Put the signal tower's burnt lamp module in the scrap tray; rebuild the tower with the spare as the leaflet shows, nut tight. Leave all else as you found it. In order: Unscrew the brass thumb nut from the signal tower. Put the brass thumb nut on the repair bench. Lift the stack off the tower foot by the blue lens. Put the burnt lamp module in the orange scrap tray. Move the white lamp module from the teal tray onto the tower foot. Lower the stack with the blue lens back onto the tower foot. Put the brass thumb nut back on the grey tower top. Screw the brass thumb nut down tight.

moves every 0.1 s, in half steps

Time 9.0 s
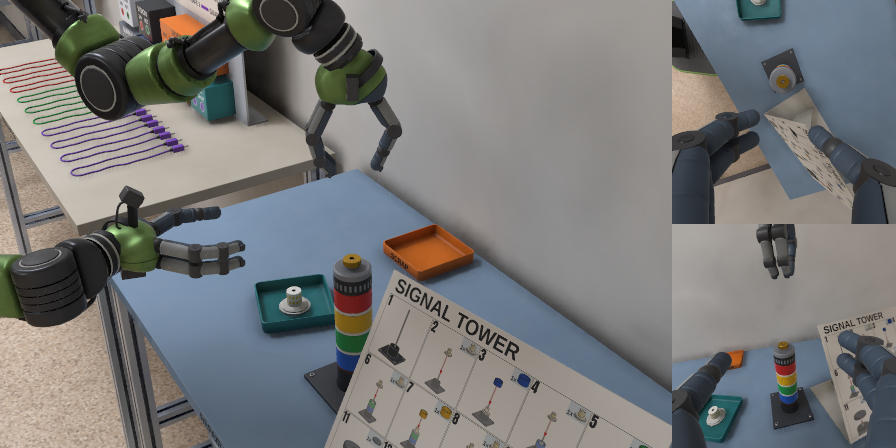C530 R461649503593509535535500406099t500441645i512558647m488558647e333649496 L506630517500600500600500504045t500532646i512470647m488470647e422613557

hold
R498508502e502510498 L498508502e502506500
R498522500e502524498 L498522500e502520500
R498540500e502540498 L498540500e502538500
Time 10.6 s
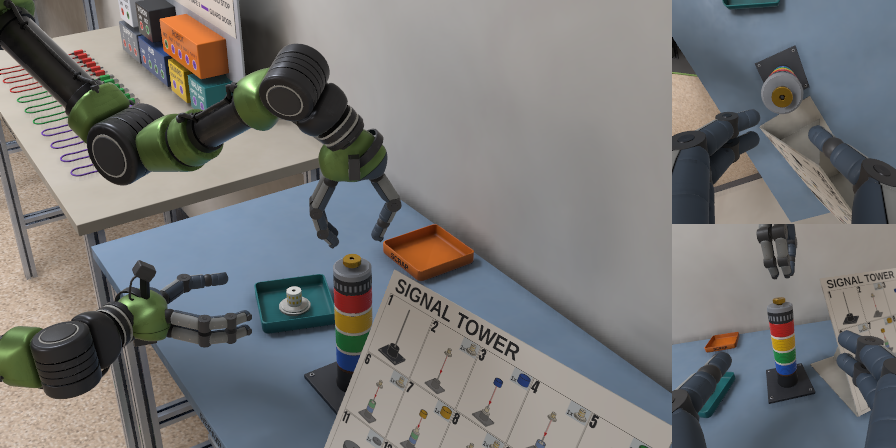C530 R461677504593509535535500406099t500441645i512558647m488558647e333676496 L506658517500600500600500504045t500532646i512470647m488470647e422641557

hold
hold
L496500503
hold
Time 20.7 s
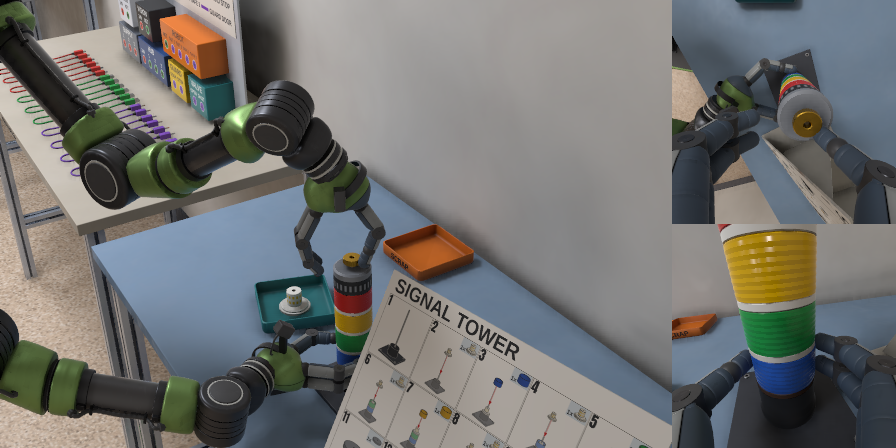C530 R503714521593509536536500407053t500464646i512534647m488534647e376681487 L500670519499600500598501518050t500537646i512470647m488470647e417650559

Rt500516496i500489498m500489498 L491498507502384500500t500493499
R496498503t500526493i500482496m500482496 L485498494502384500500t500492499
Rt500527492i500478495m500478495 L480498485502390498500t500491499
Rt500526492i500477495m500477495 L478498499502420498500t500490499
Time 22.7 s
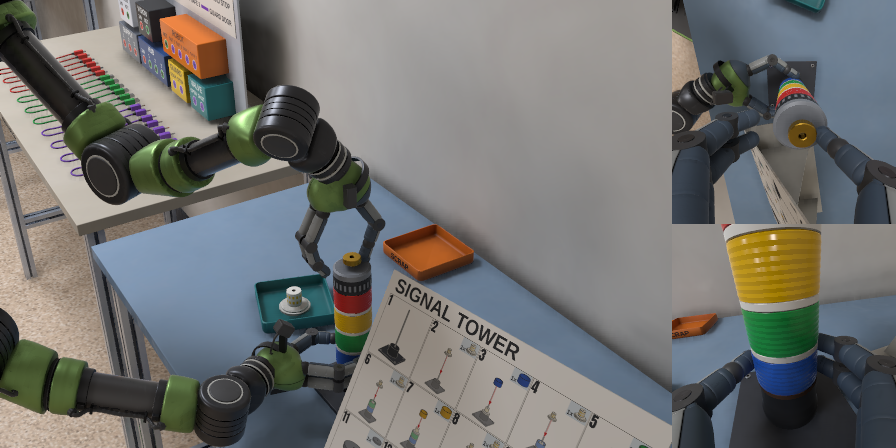C530 R503714522593509536536500407049t500468645i512534646m488534646e375681487 L500670520500600499588501548050t500537646i512470647m488470647e418647557

L480498485502390500500t500491499
L476496499502420498500
L479498519502464498500t500489499
L506498531500530500500t500490499
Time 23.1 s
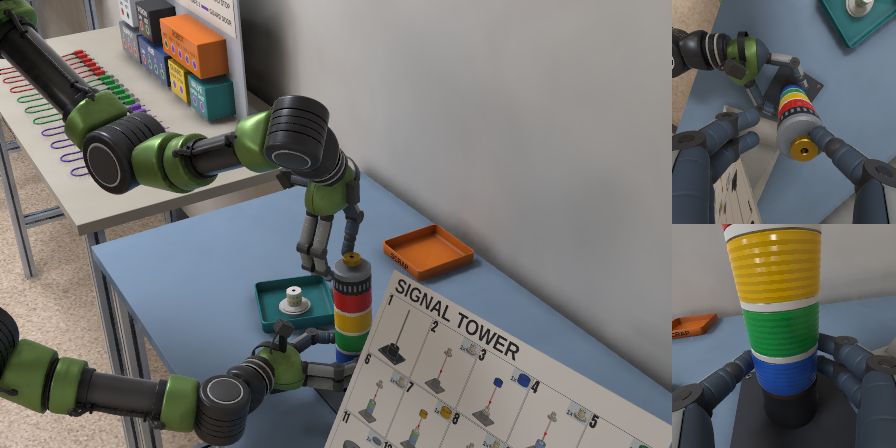C530 R503714522593509536537500407049t500468645i512534646m488534646e375681487 L498670520500600500555500583044t500531645i512470647m488470647e420642553

L537498529500588500500t500496499
L546498504500626500500t500503500
L535498476500642500500t500505501
L497498459498648498500
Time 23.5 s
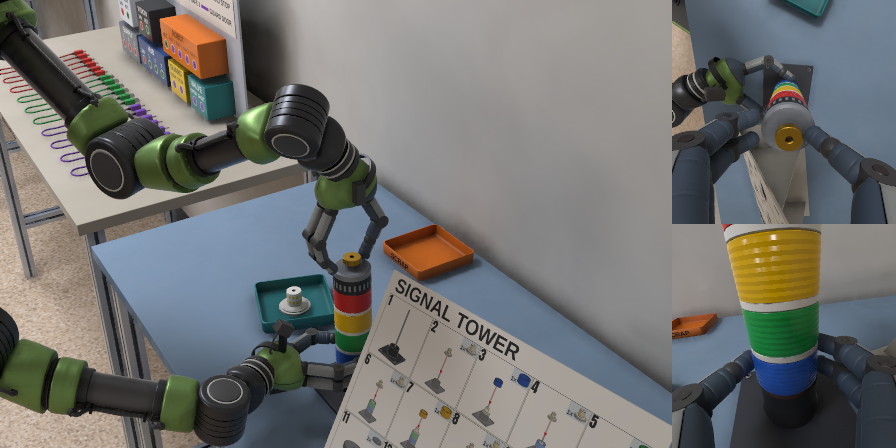C530 R503714522593509536536500407049t500468645i512534646m488534646e376681487 L503670521499600500592501539043t500529645i512470647m488470647e420646558

L465498463498642498500
L453496492497602496500t500501500
L463496519496552497500
L487498524498486500500
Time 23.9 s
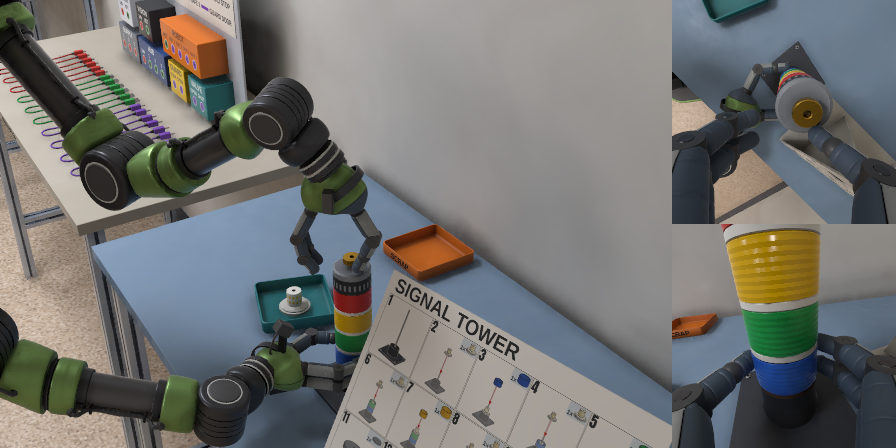C530 R503714522593509536537500407049t500468645i512534646m488534646e376681487 L498670518500600500597500476045t500532646i512470647m488470647e415654562

L506500513500436500500
L515500508502404500500
L513500510500390500500
L501500510500384500500t500496499
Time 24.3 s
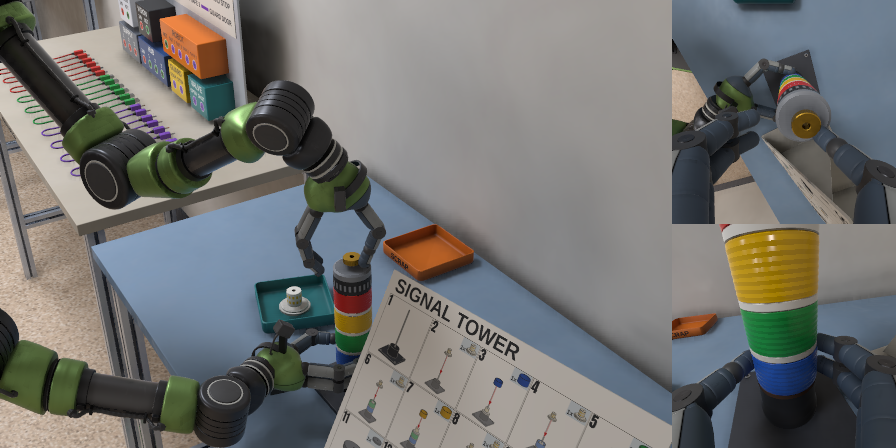C530 R503714521593509536537500407049t500467645i512534646m488534646e376681487 L500670519500600500600500510049t500536646i512470647m488470647e417650559

L491500505500384500500t500494499
L483498494502384500500t500493499
L480498485502390500500t500492499
L476496499502420500500t500491499
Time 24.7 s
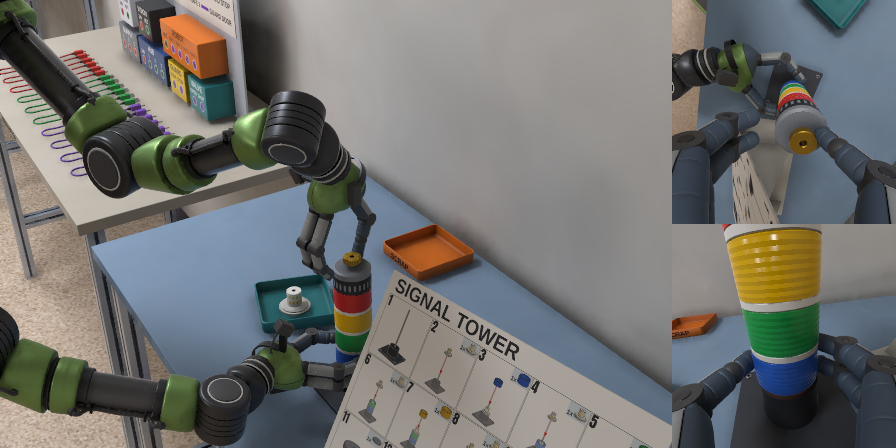C530 R503714522593509536536499407049t500468645i512534646m488534646e375681487 L500670520500600499573501568050t500537646i512470647m488470647e420643554

L479496519502462500500t500490499
L506498531502530500500t500490499
L535498529500588500500t500496500
L546500504500626500500t500503500
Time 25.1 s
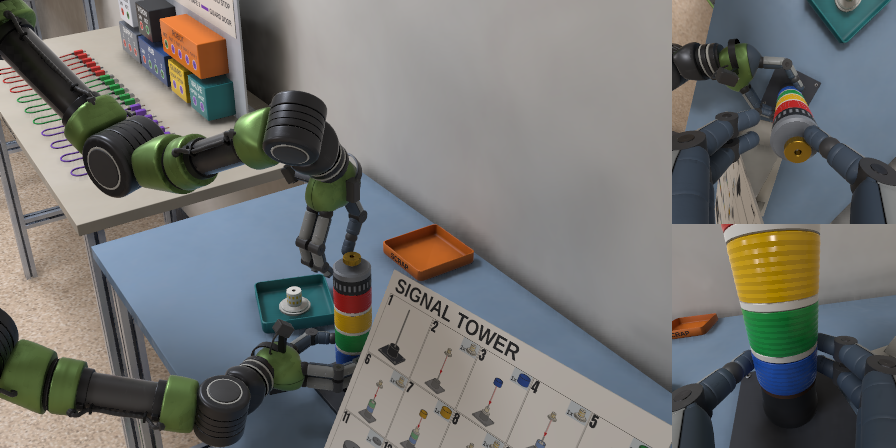C530 R503714522593509536537500407049t500468645i512534646m488534646e376681487 L499670522499600500570501571040t500527645i512470647m488470647e420644555

L535498476500642498500t500505501
L497498459498648498500
L465496461498642498500
L453496492497602496500t500501500
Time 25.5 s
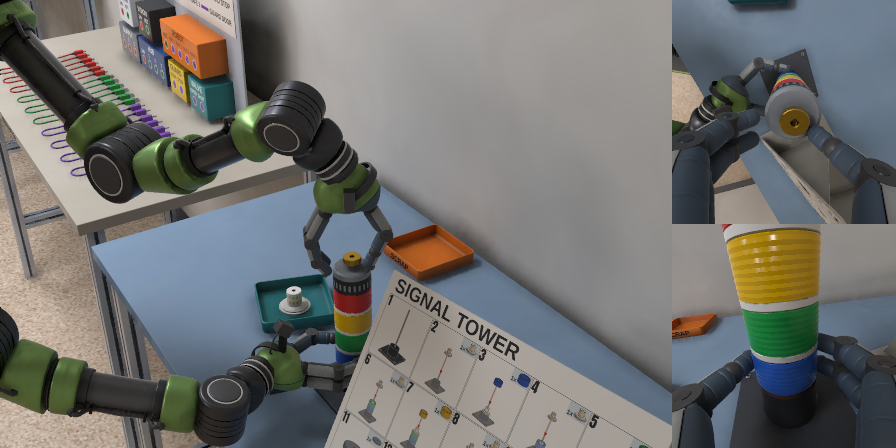C530 R503714522593509536537500407049t500468645i512534646m488534646e375681487 L502670518498600501600502498045t500532646i512470647m488470647e418650560

L463496519497552496500
L487498524498486498500
L506500513500436500500
L515500506500404502500
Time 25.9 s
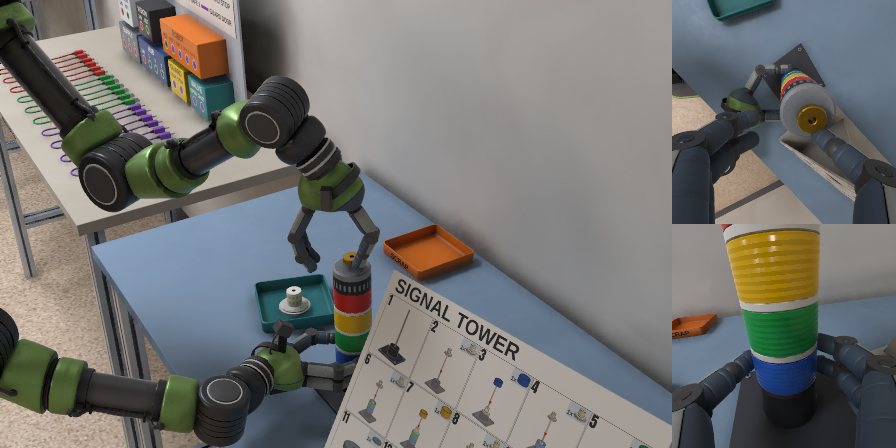C530 R503714521593509536536500407049t500467645i512534646m488534646e376681487 L498670519500600500599500488048t500535646i512470647m488470647e415654562

L513500510500390502500t500496499
L501500510500384500500
L491500507502384500500t500494499
L483498494502384500500t500493499
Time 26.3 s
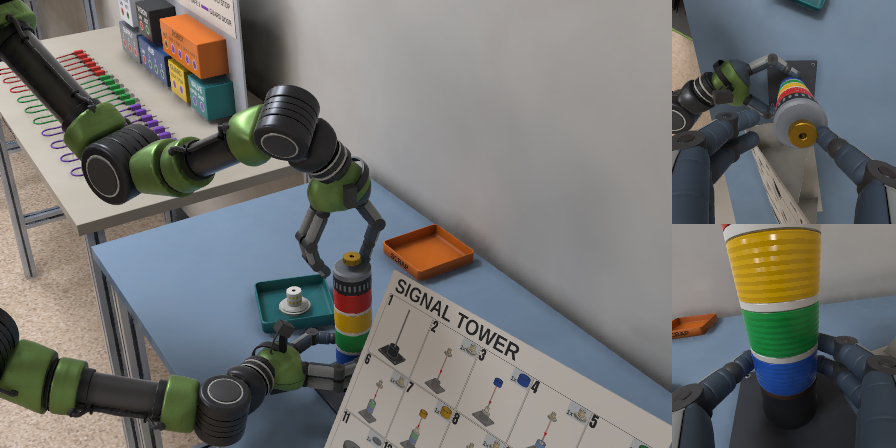C530 R503714522593509536536500407049t500468645i512534646m488534646e375681487 L501670520500600499591501541050t500537646i512470647m488470647e418647557

L480498485502390500500t500492499
L476496499502420500500t500491499
L476498517t500489499
L481496524502482498500t500490499
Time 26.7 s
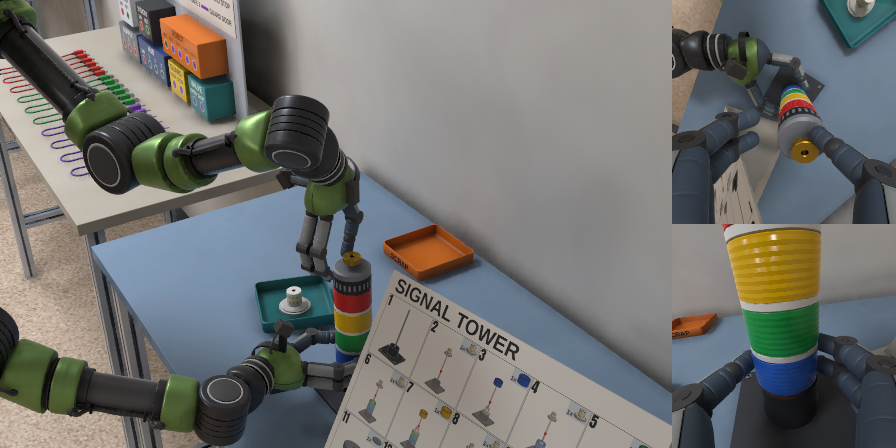C530 R503714522593509536537500407049t500468645i512534646m488534646e375681487 L498670520500600499556501583046t500533645i512470647m488470647e420642553

Lt500497500
Lt500503501
Lt500505501
hold
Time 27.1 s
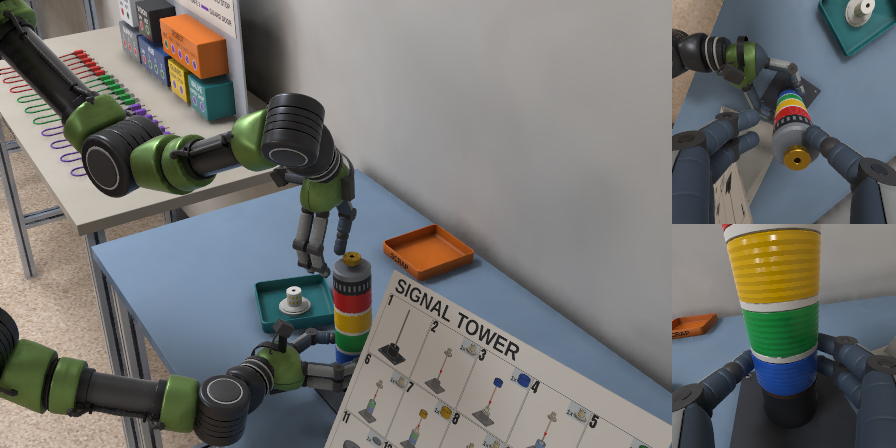C530 R503714522593509536537500407049t500468645i512534646m488534646e376681487 L496670522500600500552500585043t500529646i512470647m488470647e420643554

hold
hold
L523500509498548500500t500501500
L545500514498596502500
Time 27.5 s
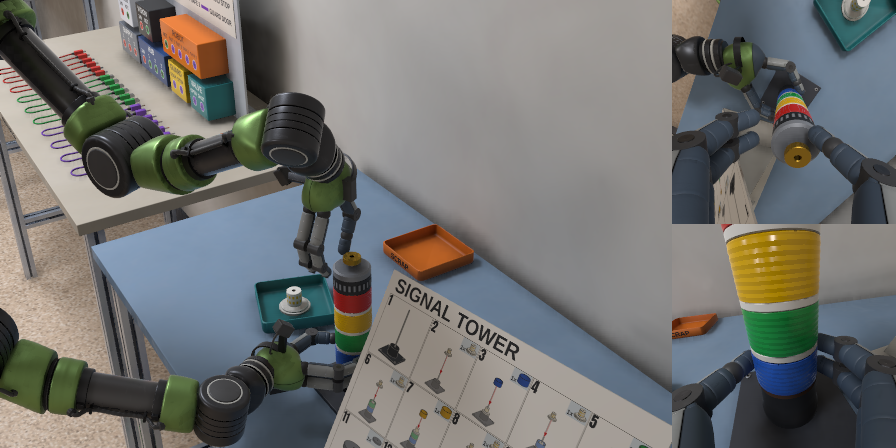C530 R503714522593509536537500407049t500468645i512534646m488534646e376681487 L497670522500600500557500582045t500531646i512470647m488470647e420643554

L551500499500632500500
L538496475500646498500
L499496460498650498500
L465496463498642498500
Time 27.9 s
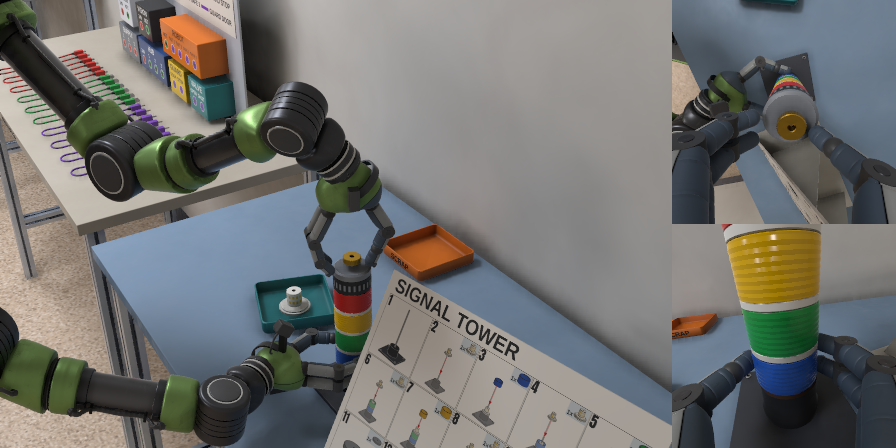C530 R503714522593509536537500407049t500468645i512534646m488534646e376681487 L503670518498600501600502508045t500532646i512470647m488470647e419647558

L455496492497602496500
L463496519497552496500
L487498524498486498500
L506500513500436500500
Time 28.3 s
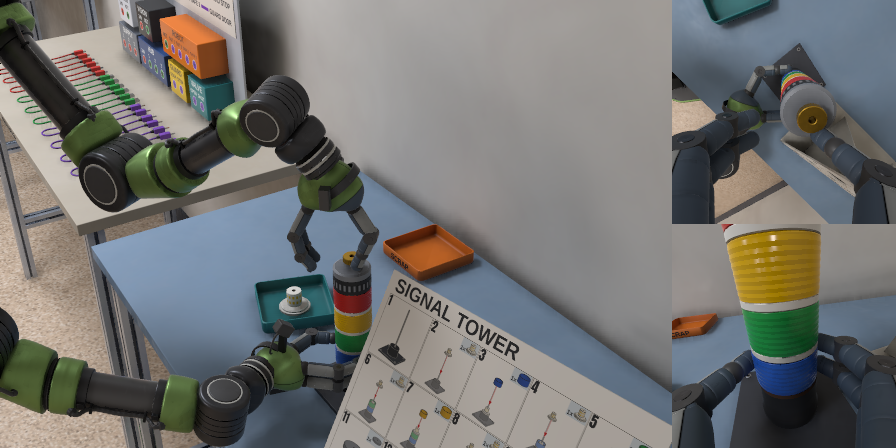C530 R503714522593509536536500407049t500468645i512534646m488534646e376681487 L498670519501600500599499483049t500535646i512470647m488470647e415654563

L513500506500404502500
L511500508500390500500t500495499
L501500508500386500500t500494499
L492498503502386500500t500493499
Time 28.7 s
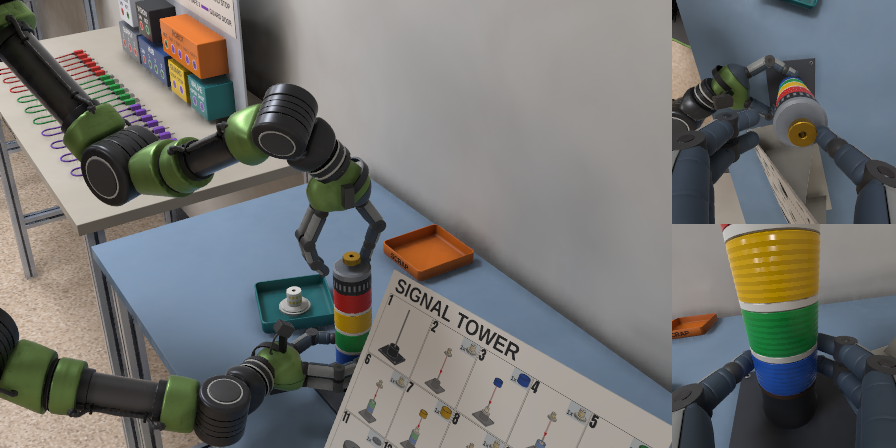C530 R503714522593509536536500407049t500468645i512534646m488534646e375681487 L500670520500600499591501542050t500536646i512470647m488470647e417649558

L485498490502386500500t500492499
L482498483502392500500
L478498499502422500500t500491499
L480498517502464500500t500490499
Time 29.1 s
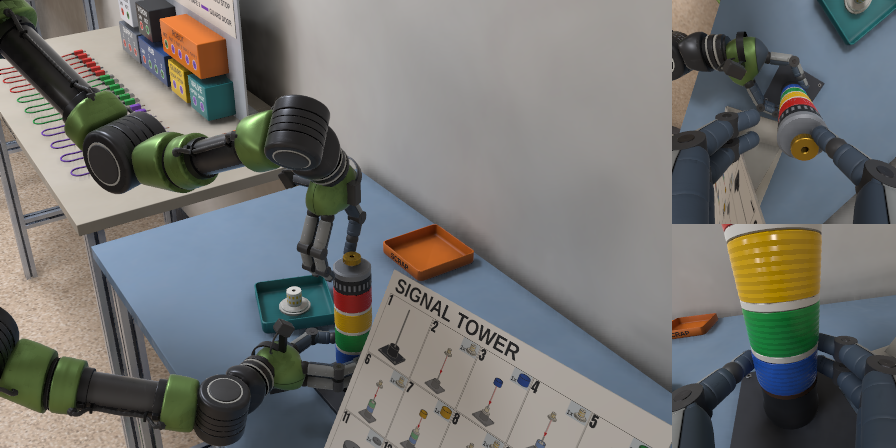C530 R503714522593509536537500407049t500468645i512534646m488534646e376681487 L498670520500600500556500583046t500533646i512470647m488470647e421641553

L506498531500530500500t500491499
L537498529500588500500
L546498504500628500500t500503500
L535498476500644498500t500505501
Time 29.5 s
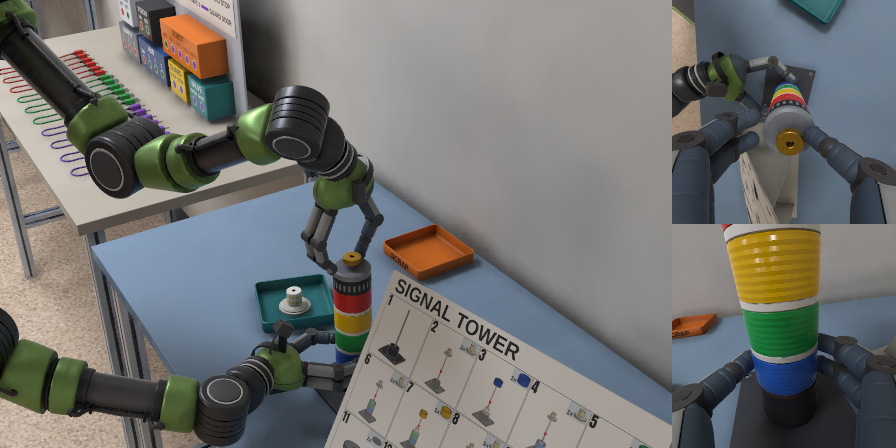C530 R503714522593509536537500407049t500468645i512534646m488534646e376681487 L502670523499600500582501557040t500527645i512470647m488470647e420645557

L497498459498648498500
L465498463498642498500
L453496492496602497500
L463496519496550497500
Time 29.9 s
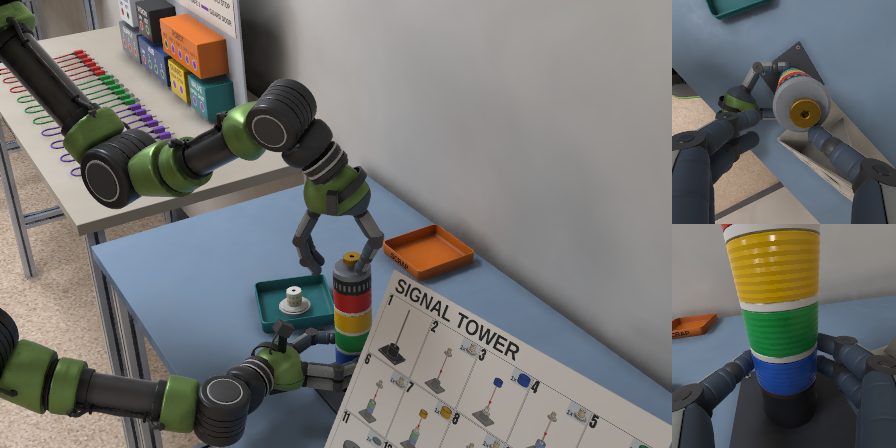C530 R503714522593509536537500407049t500468645i512534646m488534646e376681487 L499670517500600501598501478045t500531646i512470647m488470647e416652561

L487498524498486498500
L506500513498436500500
L513500506500404500500
L511500506500390500500t500496499
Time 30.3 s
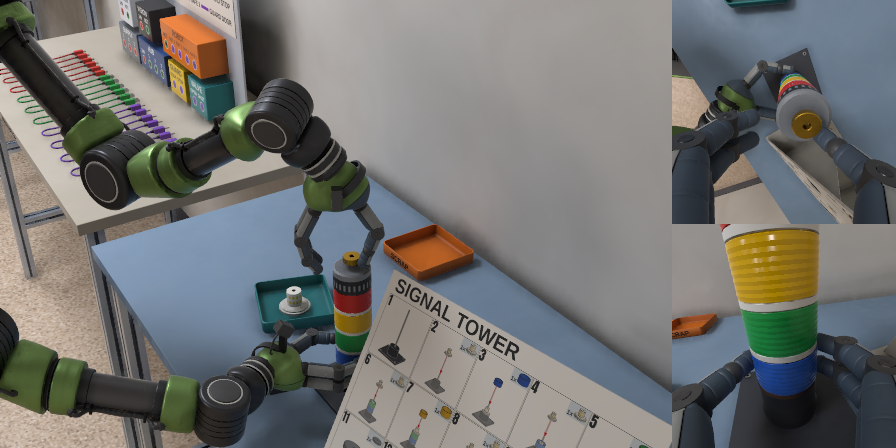C530 R503714521593509536537500407049t500467645i512534646m488534646e376681487 L500670519500600499599500510050t500536646i512470647m488470647e416652561

L499500506502386500500t500495499
L492498503502384500500t500493499
L485498492502384500500t500493499
L482498483502390500500t500492498
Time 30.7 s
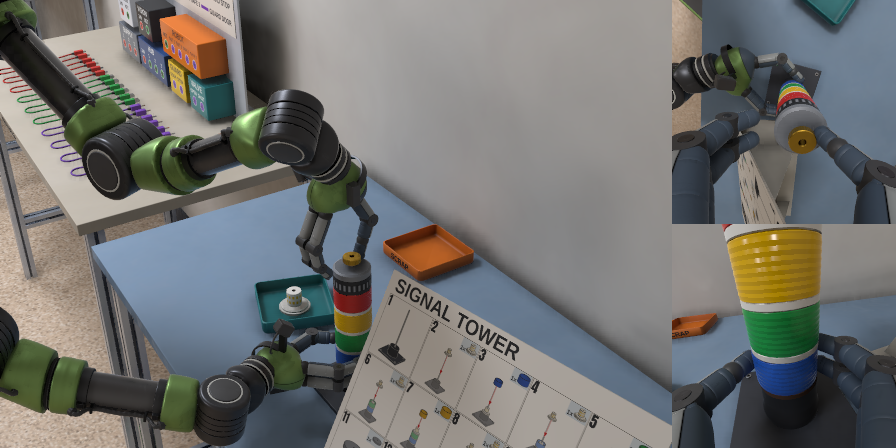C530 R503714522593509536536499407049t500468645i512534646m488534646e375681487 L500670520500600499573501568050t500536646i512470647m488470647e419645555

L478498499502422500500t500491498
L477498519502464498500t500490498
L500496532500528498500t500491499
L524496535500580500500t500497500
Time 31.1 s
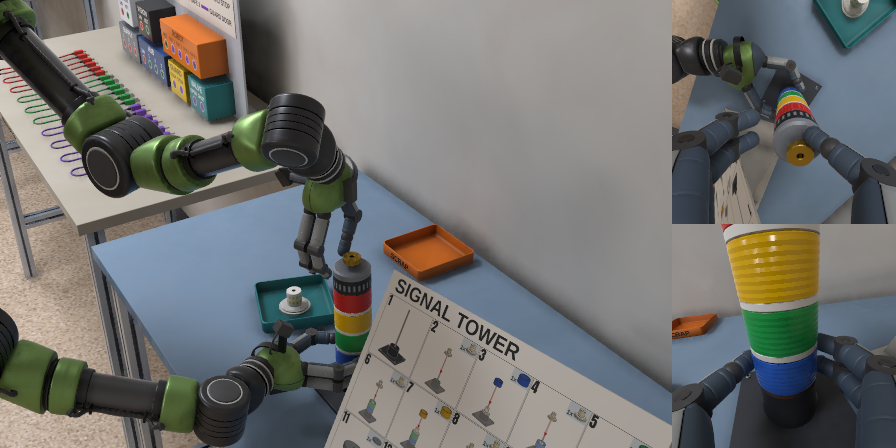C530 R503714522593509536537500407049t500468645i512534646m488534646e376681487 L497670521500600500558500581041t500528644i512470647m488470647e420643554

L539494523500616500500t500503501
L539494507500632500500t500505501
L525496493498636502500
L514496486497630504500
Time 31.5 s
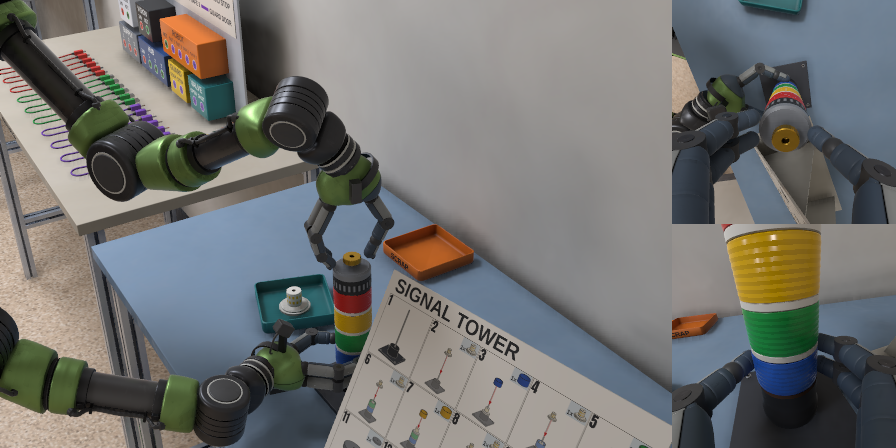C530 R503714522593509536537500407049t500468645i512534646m488534646e376681487 L504670523498600501599502515045t500531645i512470647m488470647e419648560

L504496488498594502500
L501496494498552500500
hold
hold
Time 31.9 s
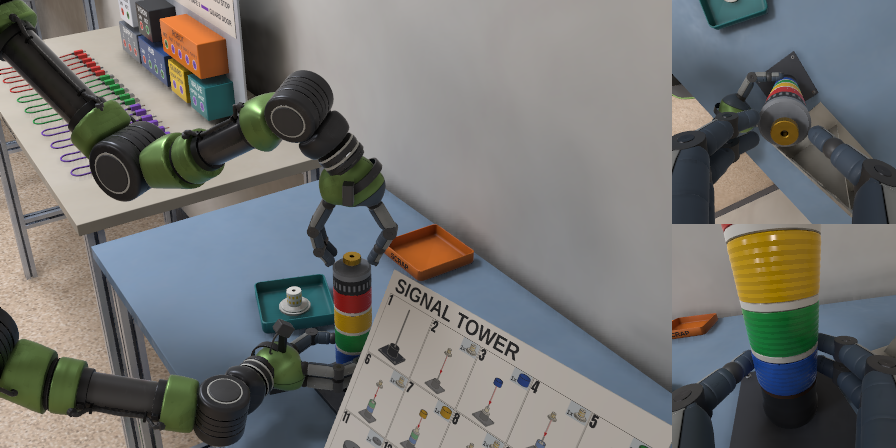C530 R503714522593509536537500407049t500468645i512534646m488534646e376681487 L504669522497600501599503483045t500532645i512470647m488470647e420650563

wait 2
Lt500496500i500505500m500505500
hold
L498496502t500496500i500505500m500505500
Lt500496500i500505500m500505500
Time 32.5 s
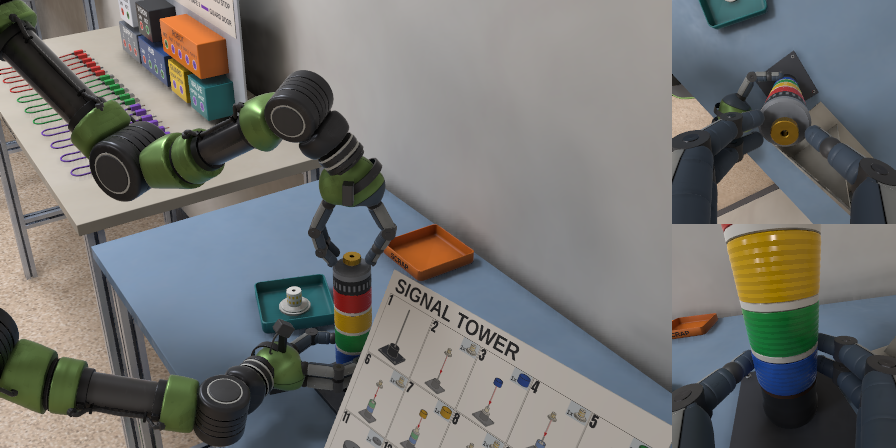C530 R503714522593509536537500407049t500468645i512534646m488534646e376681487 L504669522497600501599503483037t500528645i512474647m488474647e420650563

Lt500496500i500505500m500505500
Lt500496500i500505500m500505500
Lt500496500i500505500m500505500
Lt500496500i500505500m500505500
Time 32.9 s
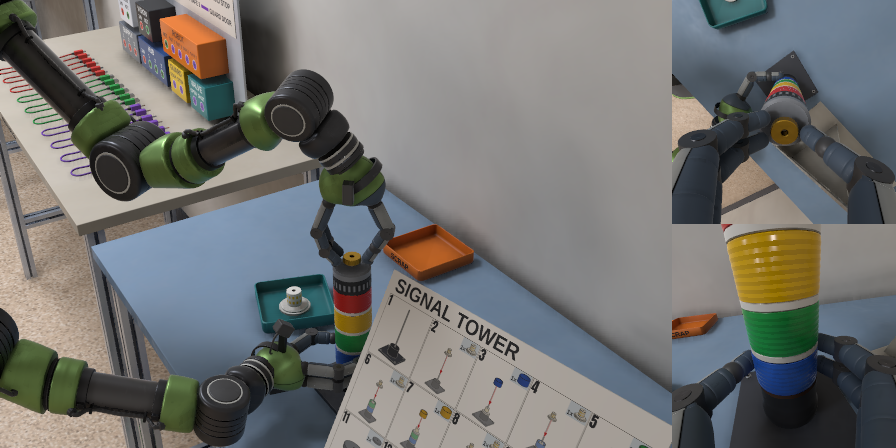C530 R503714522593509536537500407049t500468645i512534646m488534646e376681487 L504669522497600501599503483028t500524645i512479647m488479647e420649563

Lt500496500i500505500m500505500
Lt500496500i500505500m500505500
Lt500501500i500505500m500505500
Lt500499500i500501500m500501500
Lt500494498i500504498m500504498
Lt500487496i500507497m500507497
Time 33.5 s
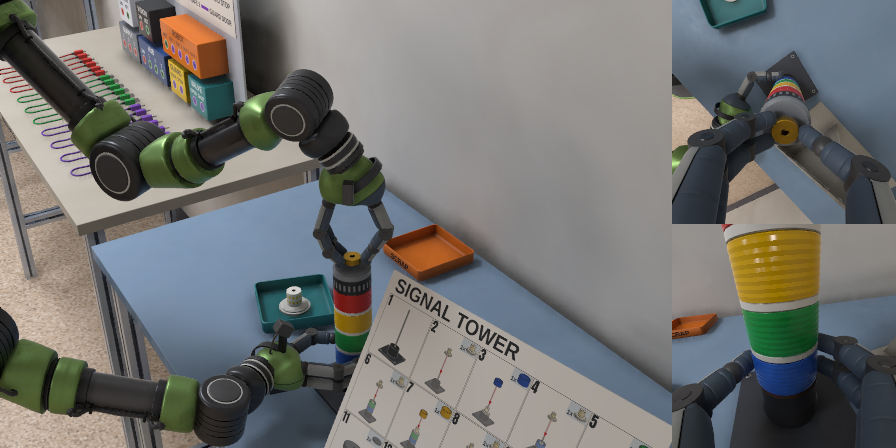C530 R503714522593509536536500407049t500468645i512534646m488534646e376681487 L504669522497600501599503483020t500522646i512484647m488485647e420649563

Lt500484494i500511496m500511496
hold
Li500511496m500511496
hold
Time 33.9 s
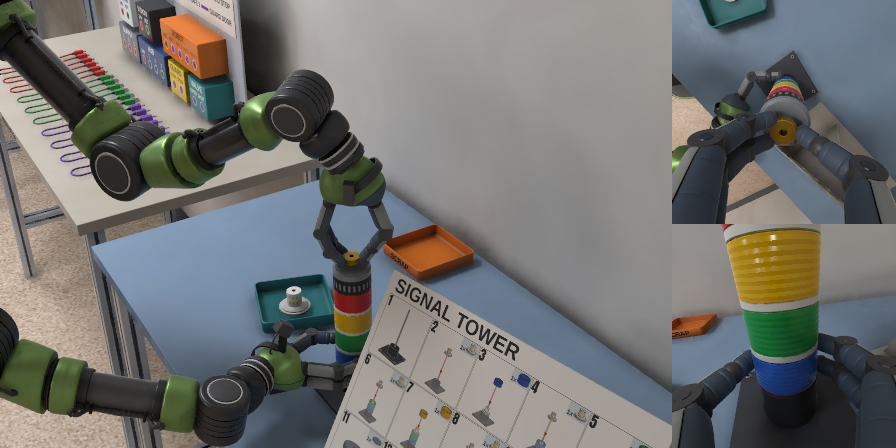C530 R503714522593509536537500407049t500468645i512534646m488534646e375681487 L504669522497600501599503483016t500519645i512485646m488485646e420649563

hold
hold
hold
Rt500525493i500477494m500477494 L496500501
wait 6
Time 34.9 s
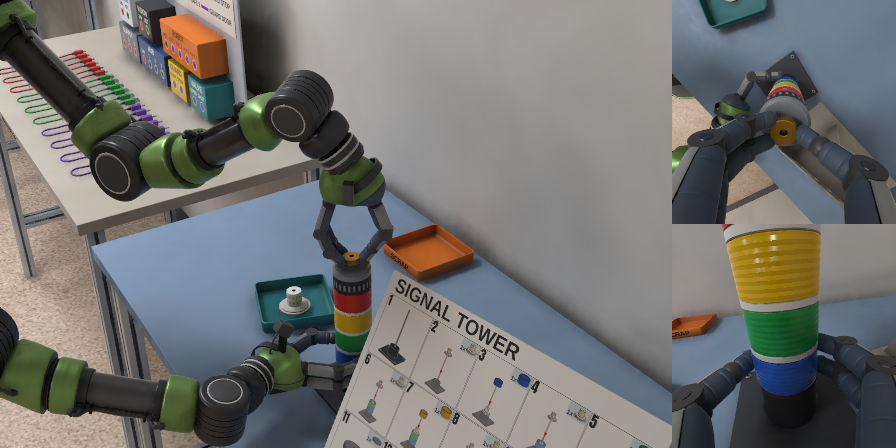C530 R503714522593509536537500407049t500468645i512534646m488534646e375681487 L504669522498600501599503483016t500519645i512485646m488485646e420650563

L496500501500472500500
L496500501500444500500
L496498501500422500500
L496498499500414500500
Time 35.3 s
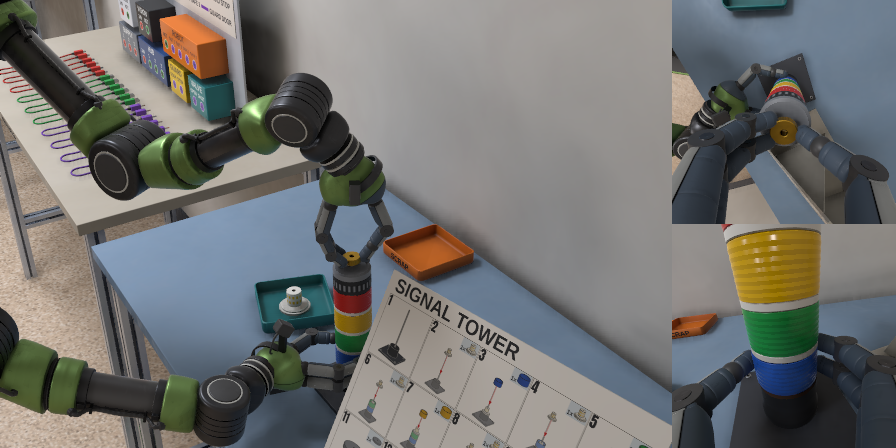C530 R503714522593509536536500407049t500468645i512534646m488534646e375681487 L504669522497600499599503513016t500519645i512485646m488485646e420648561

L496498499500412500500
L496496499500410500500
L498496500502410500500
L498496500502414498500
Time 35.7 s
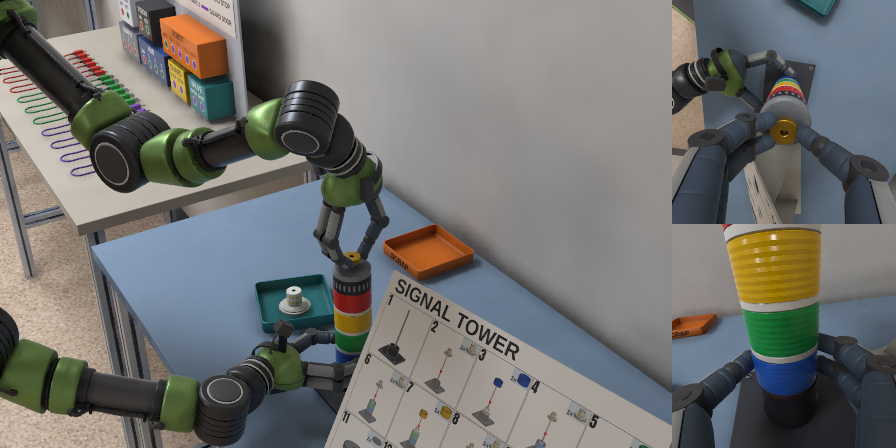C530 R503714522593509536536500407049t500468645i512534646m488534646e375681487 L504669522497600498580504559016t500519645i512485646m488486646e422643557

L498492500502438498500
L496490499
L496488499
L496488499
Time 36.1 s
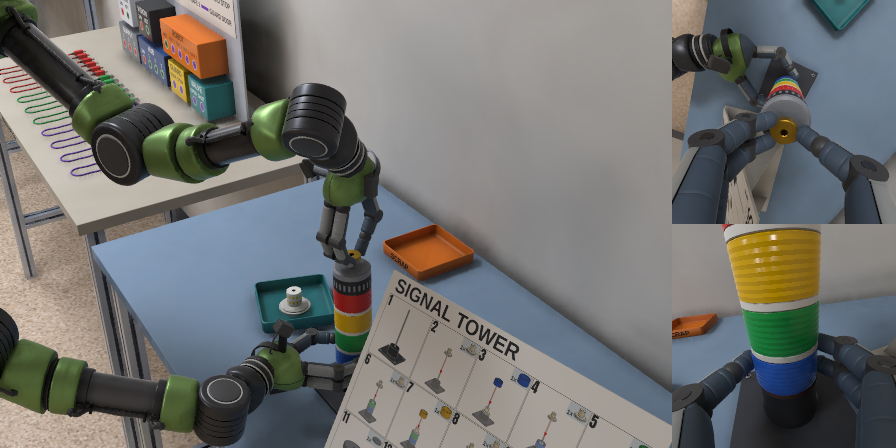C530 R503714522593509536537500407049t500468645i512534646m488534646e375681487 L504668521498600498567502575016t500519645i512485646m488486646e424639554

L498490500
hold
L498496502
hold
hold
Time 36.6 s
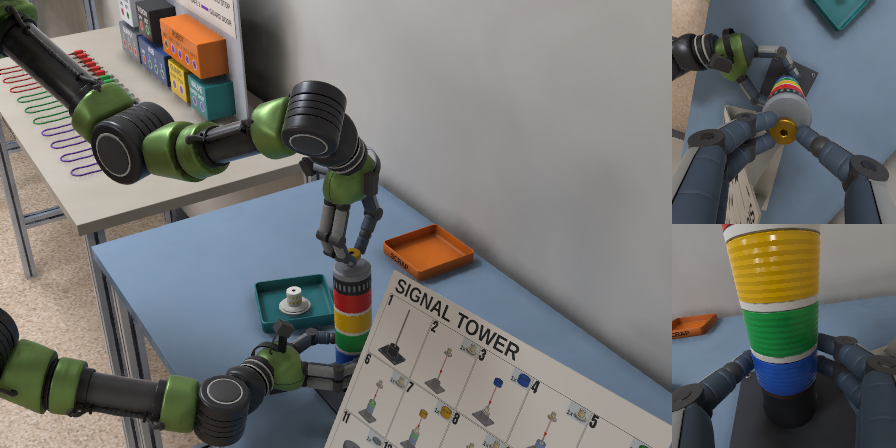C530 R503714522593509536537500407049t500467645i512534646m488534646e376681487 L504668521498600498566502575016t500519645i512485646m488485646e424638554

L497486504
L496474503
R498492502 L481464508498508500500
R498486502 L462462515500518500500
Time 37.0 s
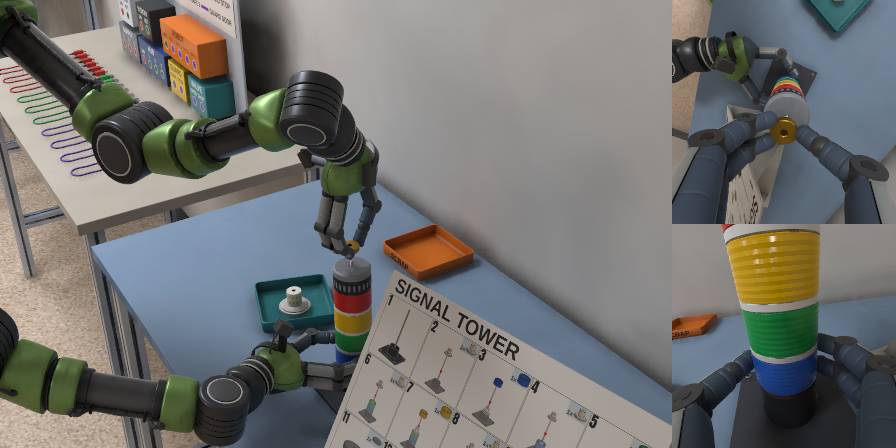C530 R503714522593509536537500407049t500467645i512534646m488534646e375681487 L503664521498600498568503573016t500519645i512485646m488485646e424638554

R498474502 L436472524500532502500
R498460502 L417484531500540502500
R498442502 L405500536500546502500
R497426504 L400514537500548502500
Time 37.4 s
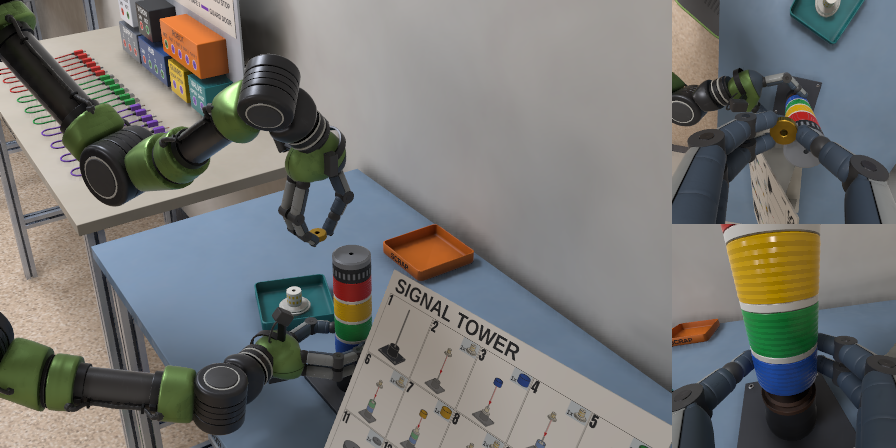C530 R503709522593509536537500407049t500467645i512534646m488534646e374681487 L492661525498600498581503559016t500519645i512485646m488486646e417649558

R497414504 L398538539500548502500
R497406504 L400562537500546502500
R498404502 L405588536500542502500
R498404502 L411608535500538502500
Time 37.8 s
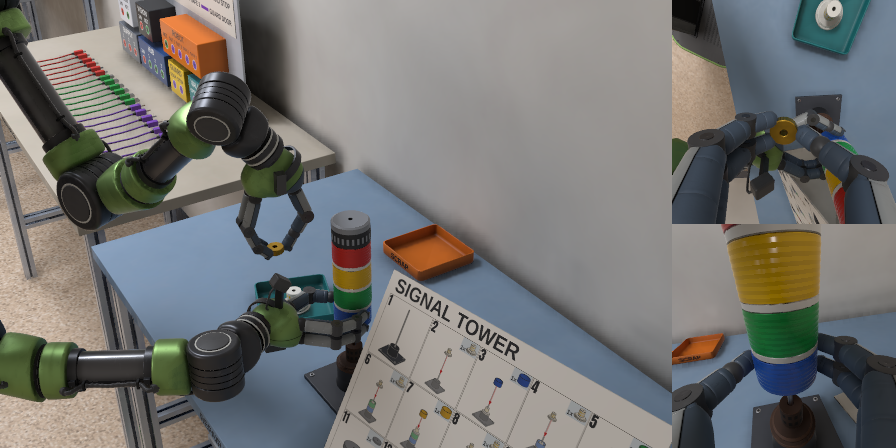C530 R503694522593509536537500407049t500468645i512534646m488534646e371682487 L476670531497600499593504536016t500519645i512485646m488486646e404664566

R498416502 L415620533500536502500
R498430502 L417624531498534502500
R498448502 L417626529498532502500
R498464502 L420626528498532502500
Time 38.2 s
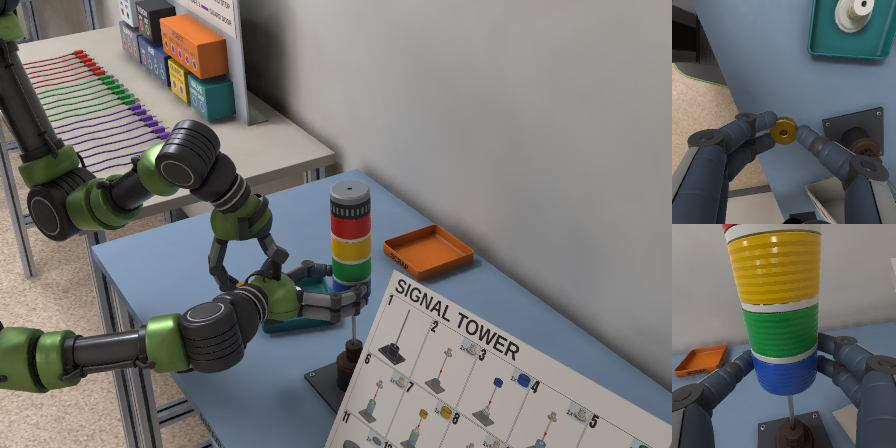C530 R503682522593509536536500407049t500467645i512534646m488534646e371682487 L461693537495600499599505514016t500519645i512485646m488486646e386676578

R498478502 L432626523500526500500
L447624519500522500500
L466620514
L481612508
